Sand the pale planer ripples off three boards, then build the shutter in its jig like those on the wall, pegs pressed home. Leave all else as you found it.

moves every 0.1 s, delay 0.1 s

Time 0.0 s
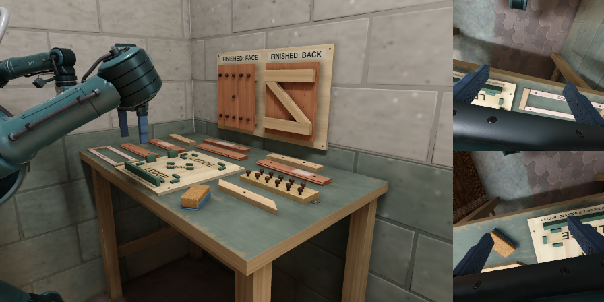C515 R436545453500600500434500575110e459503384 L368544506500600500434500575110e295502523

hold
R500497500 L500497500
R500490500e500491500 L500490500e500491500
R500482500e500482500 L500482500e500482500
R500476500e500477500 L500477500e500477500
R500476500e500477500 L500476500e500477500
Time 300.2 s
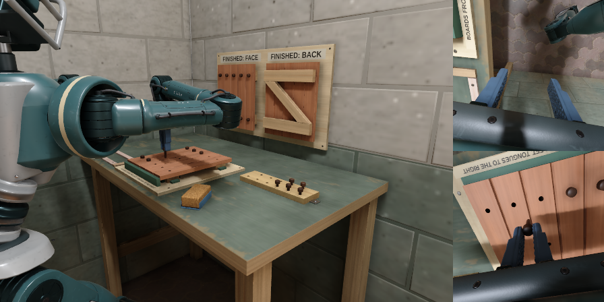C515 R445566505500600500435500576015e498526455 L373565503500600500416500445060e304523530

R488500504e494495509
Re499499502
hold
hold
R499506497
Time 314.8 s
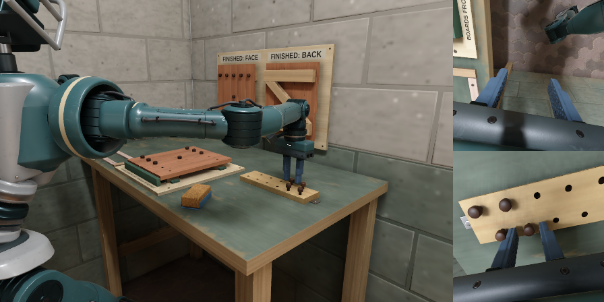C515 R550582470500600500435500576033e508528409 L373565503500600500416500445060e304523530

hold
R500500501500500500468
hold
R500500500
hold
hold
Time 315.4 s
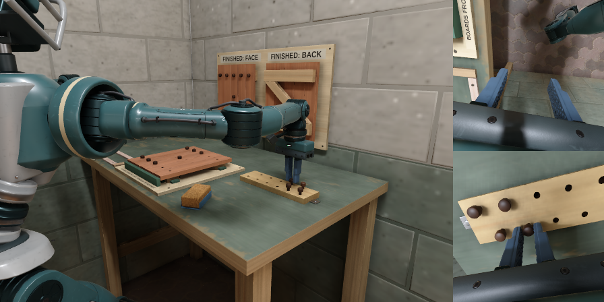C515 R550582470500600500435500576015e508528409 L373565503500600500416500445060e304523530

hold
R500498500
R500490500
R499479501
R495467505
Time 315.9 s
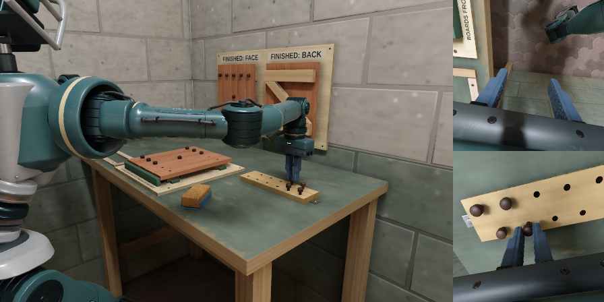C515 R550578470500600500435500576015e508527409 L373565503500600500416500445060e304523530

R488462511e502492507
R476471522e502493511
R466484532e502497515
R462495536e501500518
R461499537e501500520
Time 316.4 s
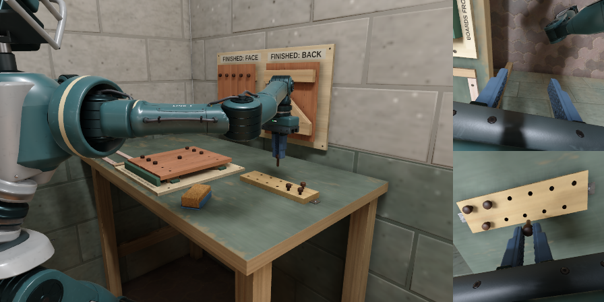C515 R538565481500600500435500576015e508525413 L373565503500600500416500445060e304523530

R460500537
R461500537
R460501537
R460501537
R461500536
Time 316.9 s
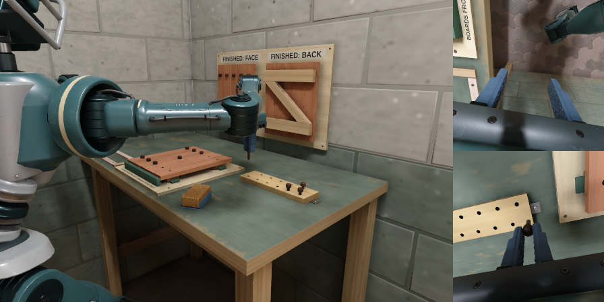C515 R515566502500600500435500576015e507526430 L373565503500600500416500445060e304523530

R461500536
R460500537
R461500536
R462500535
R465500533
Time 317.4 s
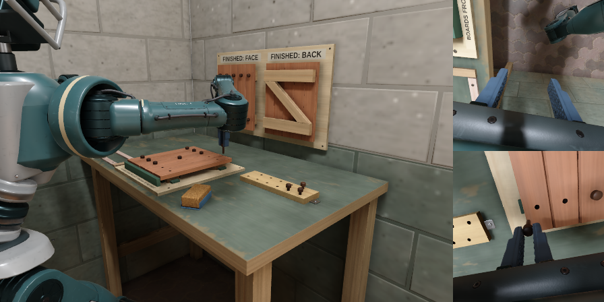C515 R495565520500600499435500576015e502526445 L373565503500600500416500445060e304523530

R472500526
R481500517
R491500508
R497500503
hold
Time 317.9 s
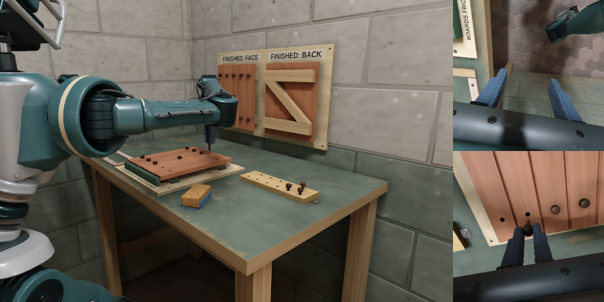C515 R484565530500600500435500576015e496526458 L373565503500600500416500445060e304523530

hold
R499506498
R498511497
R498512497
R499509499
R500506500
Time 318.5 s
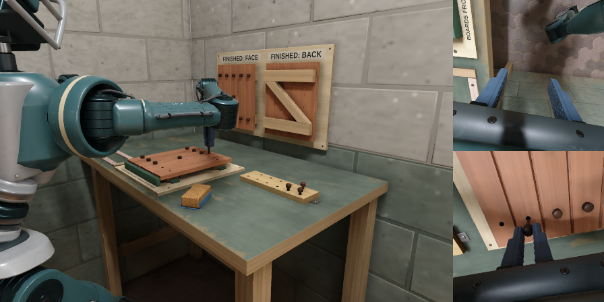C515 R484569529500600500435500576015e497528457 L373565503500600500416500445060e304523530

R500505500
R500505500
R500506500
R500508500
R500510500
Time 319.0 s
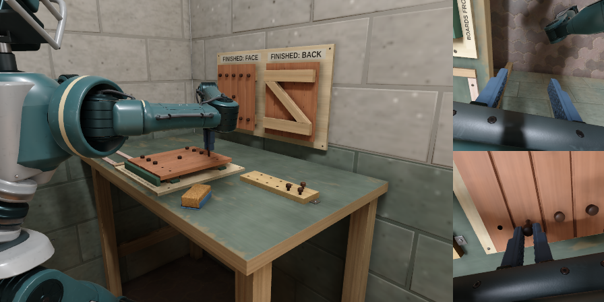C515 R484572529500600500435500576015e497529457 L373565503500600500416500445060e304523530

R500511500
R500513500
R500515500
R500516500
R500517500
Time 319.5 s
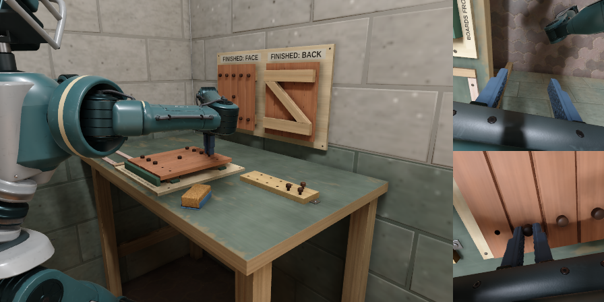C515 R484576529500600500435500576015e497531456 L373565502500600500416500445060e304523530

R500513500
R500508499
R500504499
R500503499
hold
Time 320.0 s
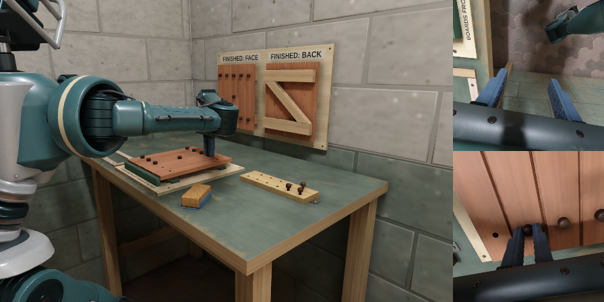C515 R484578529500600500435500576015e497532456 L373565503500600500416500445060e304523530

hold
R500502499500500500518
hold
R500500500
R501498500
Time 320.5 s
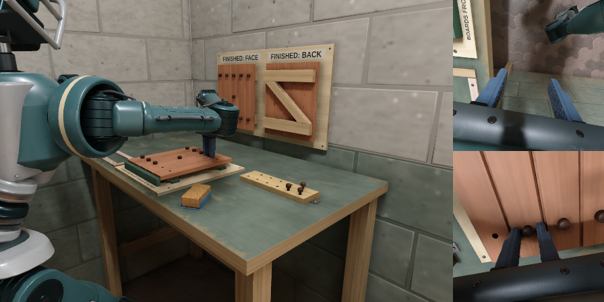C515 R483578529500600500435500576030e497532456 L373565503500600500416500445060e304523530

R502490497e502491499
R506483492
R518486480
R529494468
R535499461
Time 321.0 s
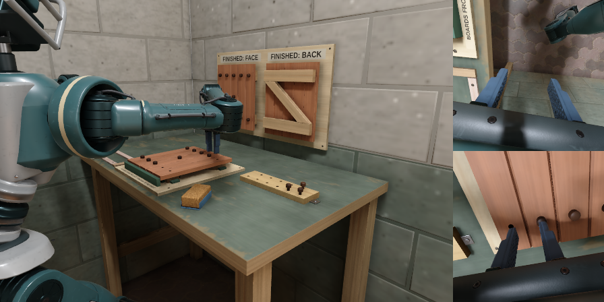C515 R491573521500600500435500576033e501529447 L373565503500600500416500445060e304523530

R536500459
R536500459
R536499458
R536500458
R537500458
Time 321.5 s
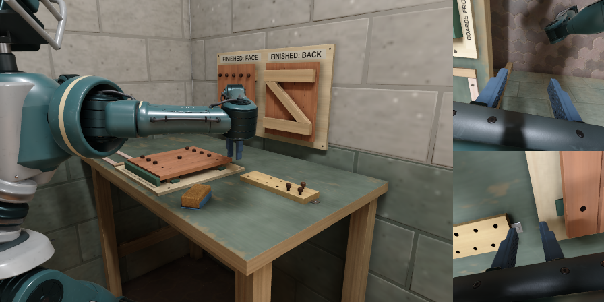C515 R511573498500600501435500576033e508528424 L373565503500600500416500445060e304523530

R537500459
R536500459
R536500458
R536500458
R536500458
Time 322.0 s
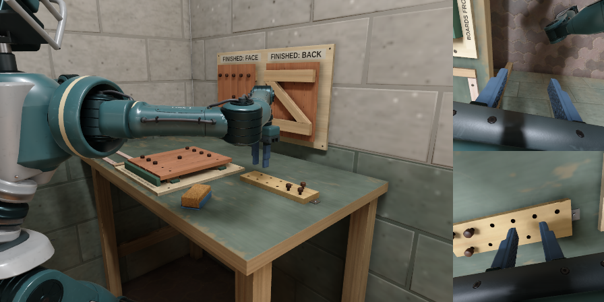C515 R530573476500600501435499576033e507526406 L373565503500600500416500445060e304523530

R535502459
R532509463
R527516470
R515521483
R505521494
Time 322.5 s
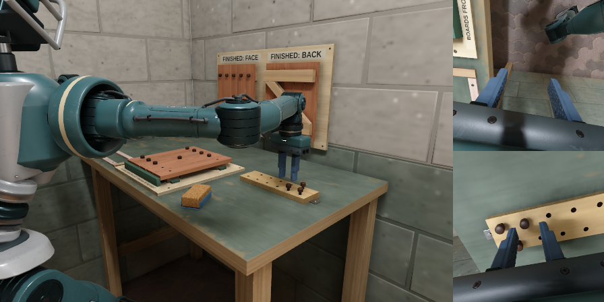C515 R545578460500600501435499576033e505525397 L373565503500600500416500445060e304523530

R500513499
R500504500
hold
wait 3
R499500501
hold
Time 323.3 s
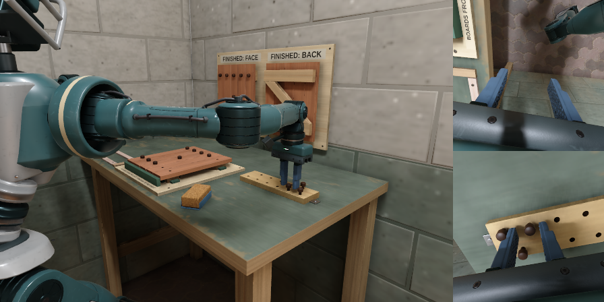C515 R546582459500600500435500576033e505525396 L373565503500600500416500445060e304523530

hold
hold
R500500500500500500468
hold
hold
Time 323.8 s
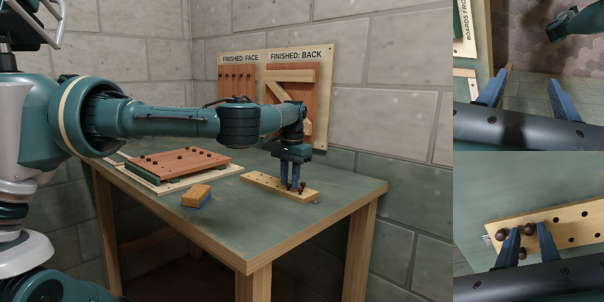C515 R545582459500600500435500576017e505525396 L373565503500600500416500445060e304523530

hold
hold
hold
R500495500
R500486500
R497474501
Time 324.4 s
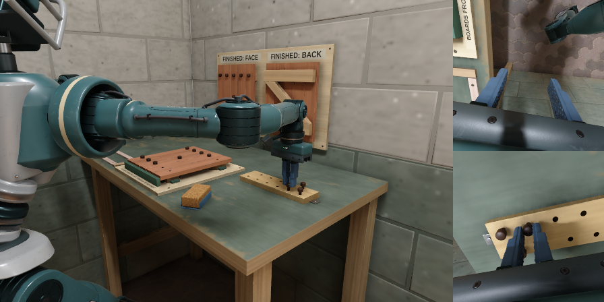C515 R545580459500600500435500576015e505525396 L373565503500600500416500445060e304523530

R492464504
R481465508
R467476514
R457489517
R453496519
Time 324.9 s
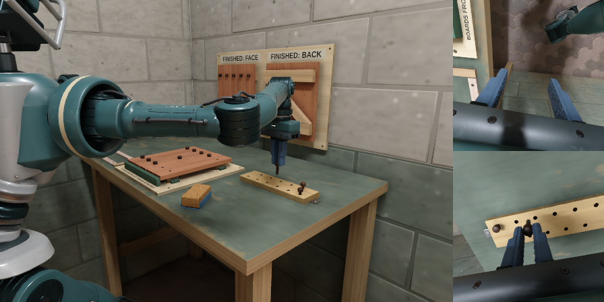C515 R532566464501600500435500576015e505524396 L373565503500600500416500445060e304523530

R452500519
R452500520
R452500520
R452500519
R452501518e504500519 Le500500499
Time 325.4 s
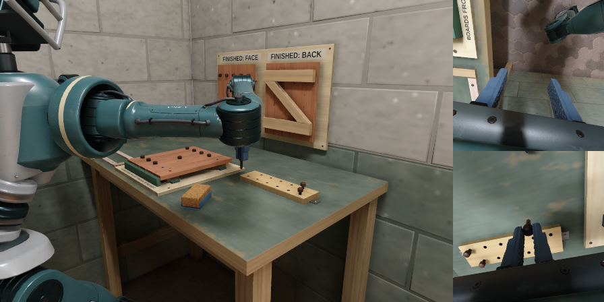C515 R506565474501600500435500576015e506525401 L373565503500600500416500445060e304523530

R452500519e505500523
R452500520500500501500e504501528 Le500500499
R452500520e504503532
R452500519e502502534 Le500495499
R452500519
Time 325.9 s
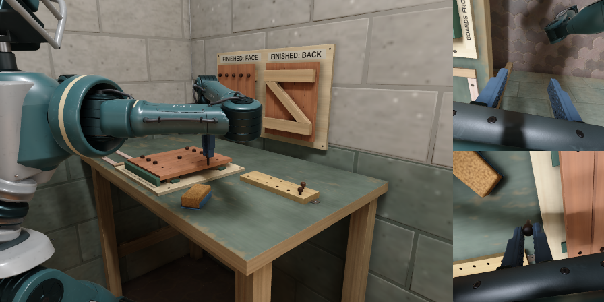C515 R480566484500600500435500576015e508526417 L373565503500600500416500445060e304522530

R452500519
R452500519
R453500518
R455500518
R462500515
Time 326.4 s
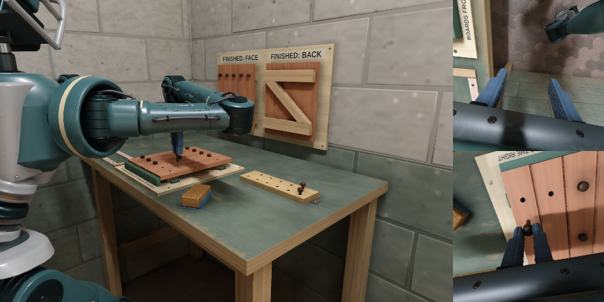C515 R454566494500600500435500576015e504527441 L373565503500600500416500445060e303522529

R472500511
R484500507
R494500503
hold
hold
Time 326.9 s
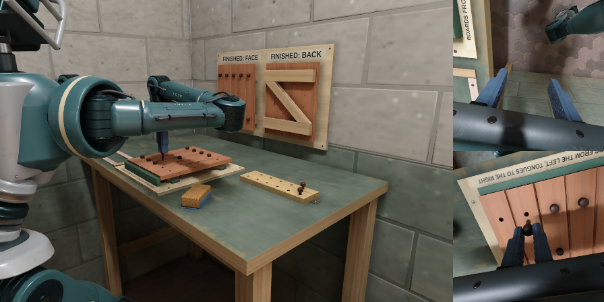C515 R446566497500600500435500576015e501527449 L373565503500600500416500445060e303522529

hold
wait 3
R499506497e502499496
R498511496
R498511497
R499509499
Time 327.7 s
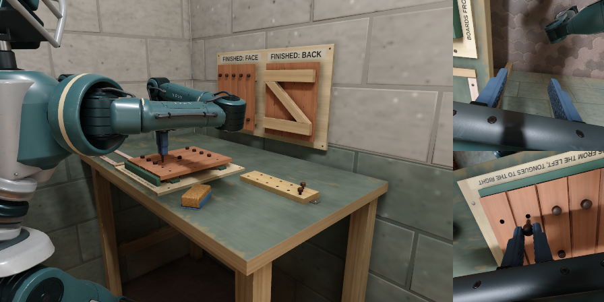C515 R446569496500600500435500576015e501528448 L373565503500600500416500445060e303521529

R500506500
R500505500
R500505500
R500506500
R500508500
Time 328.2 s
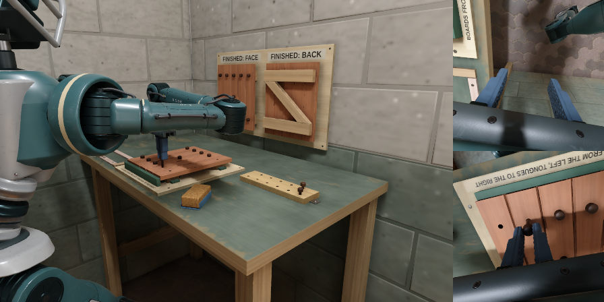C515 R446572496500600500435500576015e501529447 L373565503500600500416500445060e303521529

R500510500
R500511500
R500512499
R500513499
R501515499
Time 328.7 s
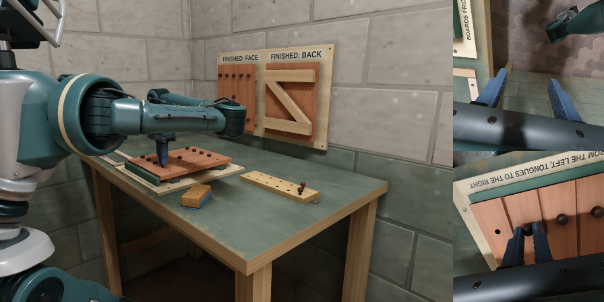C515 R446576496500600500435500576015e501531447 L373565503500600500416500445060e303521529

R501515499
R501512499
R501507499
R501502499
R501501499
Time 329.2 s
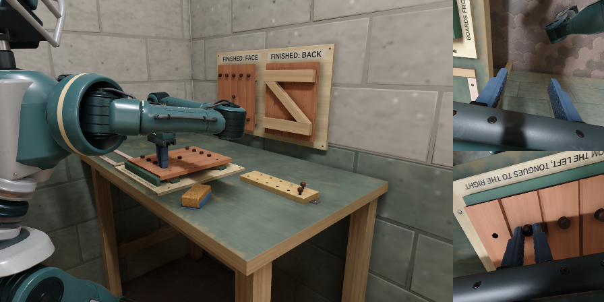C515 R446579496500600501435499576015e501532447 L373565503500600500416500445060e303521529

hold
hold
hold
R501500499499500500518
hold
hold
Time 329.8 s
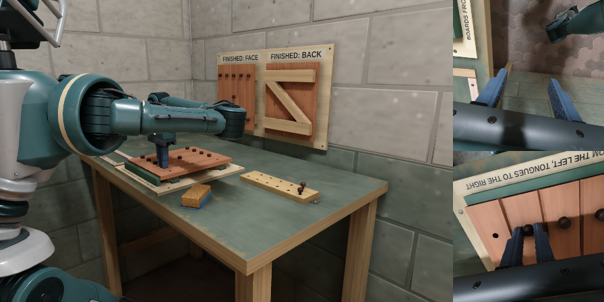C515 R446579496500600500435500576026e501532447 L373565503500600500416500445060e303521529

R501497500
R503489499
R508483497
R524487492
R541494488
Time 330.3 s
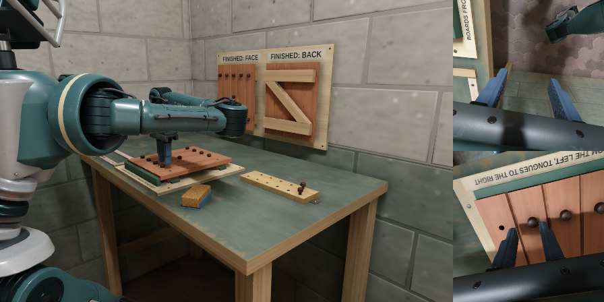C515 R449574495500600500435500576033e502531445 L373565503500600500416500445060e303521529

R551499484
R552500484
R552500483
R553500483
R553500483
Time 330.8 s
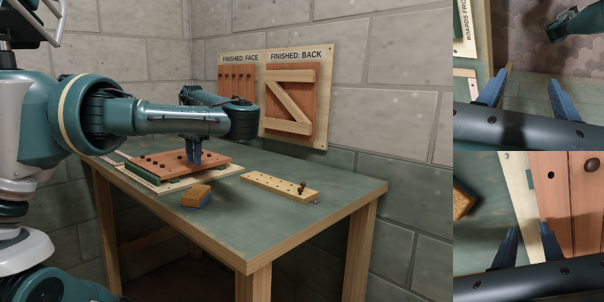C515 R479573486499600500435500576033e508527418 L373565503500600500416500445060e303521529

R552500484500500499500
R552500484
R553500483
R552500483
R552500483
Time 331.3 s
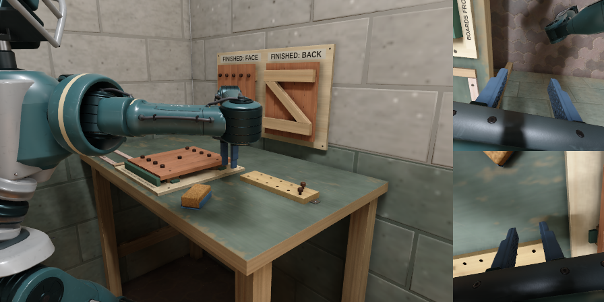C515 R507573477499600500435500576033e507525403 L373565503500600500416500445060e303521529

R552501483
R551501483
R552500483
R551500484
R551500484
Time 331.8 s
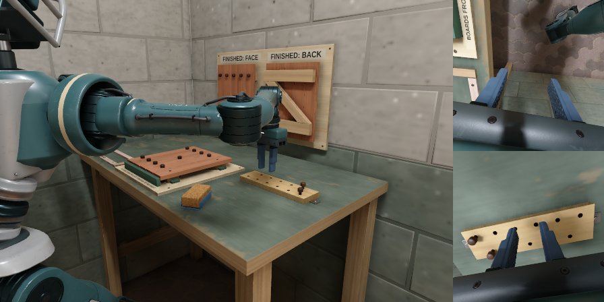C515 R535573468499600500435499576033e506524400 L373565503500600500416500445060e303521529

R551502484
R545509486
R537517488
R521522493
R507522499e501500502
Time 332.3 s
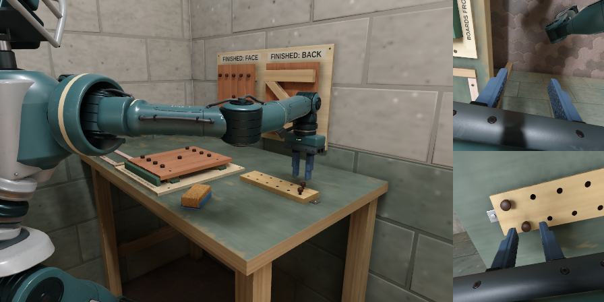C515 R557579462499600500435500576033e507527406 L373565503500600500416500445060e303521529

R501513501
R500504501
hold
hold
R500499500500500500468
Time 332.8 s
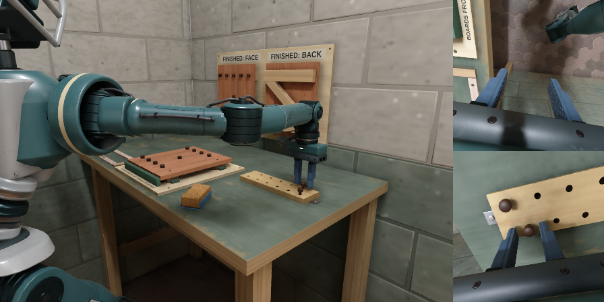C515 R557583462500600500435500576033e507526406 L373565503500600500416500445060e303521529

hold
hold
hold
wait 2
R500499500
R500491500
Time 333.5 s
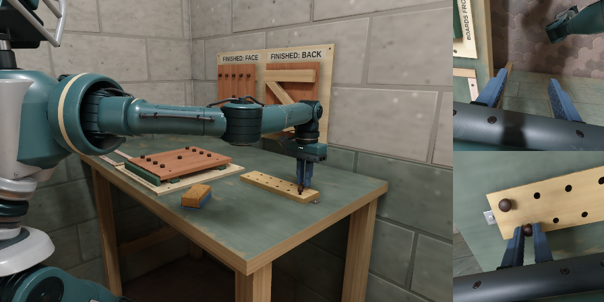C515 R557582462500600500435500576015e507526406 L373565503500600500416500445060e303521529

R500480501
R495467505
R488462511
R477471521
R468485530
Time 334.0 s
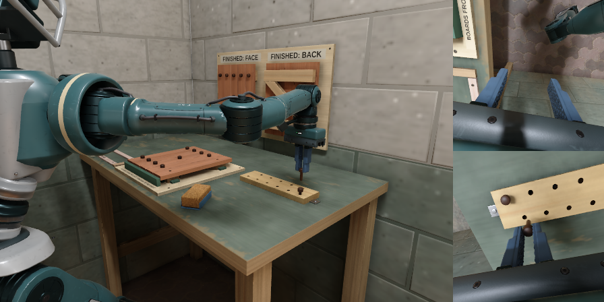C515 R554570464500600500435500576015e507525407 L373565503500600500416500445060e303521529

R463495536
R461499536
R461500536
R461500536
R461500536
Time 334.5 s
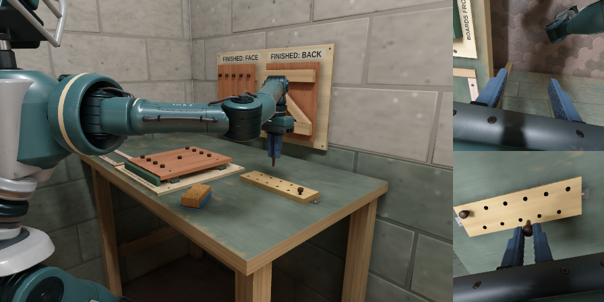C515 R533566484500600500435500576015e508526416 L373565503500600500416500445060e303521529

R461500536e500499525
R461500536
R461500536
R462501536
R462500535
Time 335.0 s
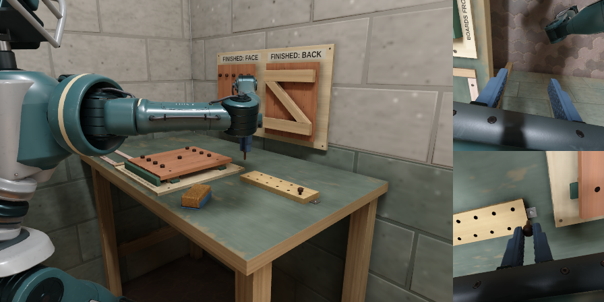C515 R514566501500600500435500576015e507526429 L373565503500600500416500445060e303521529

R463500534
R466500532
R473500525
R481500517
R491500508
